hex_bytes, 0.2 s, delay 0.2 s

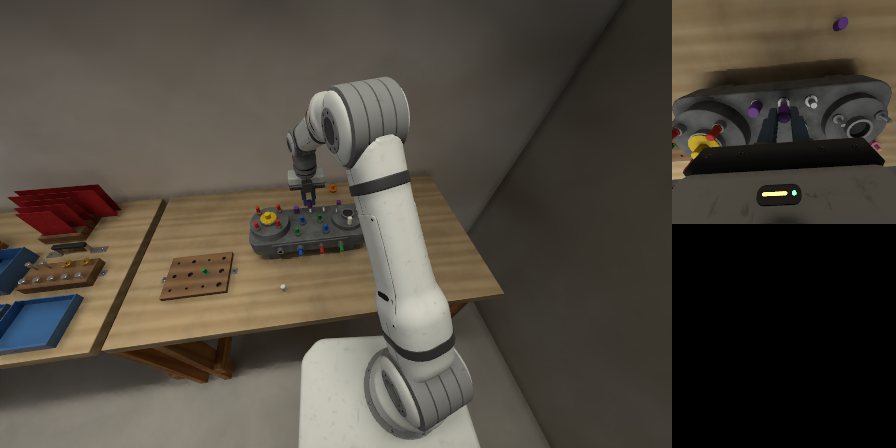R -92 573 594, 1 100 -1, 99 0 14, 17. Base. Head -3 49. Camera 725, 0 76 65, 100 0 0

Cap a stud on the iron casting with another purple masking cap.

7F67FF84B800800800DA7800800800800800
